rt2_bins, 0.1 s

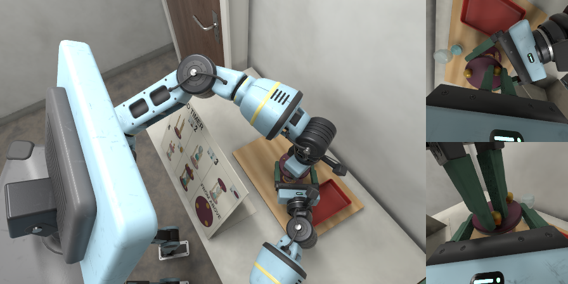R 613 187 133, 16 98 -14, 99 -17 -1, 95. L 609 152 165, -1 0 -100, -82 -58 0, 16. Base. Camera 402 -124 886, -4 50 -86, 99 -9 -10

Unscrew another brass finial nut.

0 128 128 128 128 128 128 60 128 128 128 128 128 85 183 128 128 128
